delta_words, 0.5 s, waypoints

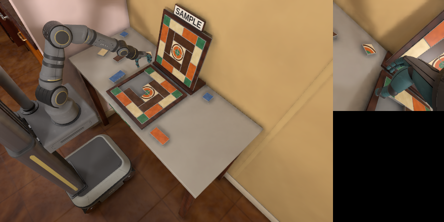R -131 904 949, 6 100 6, 83 -8 56, 58, tips 13 4 104, 18 75 105, 4 75 105. Base. Camera 960, 1 83 56, 100 -1 0

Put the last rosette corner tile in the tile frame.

R right 14 down 10 away 121 tipnear 3 cw 20 tipleft 4 open 1t500500500i500500500m500500500 B500500500
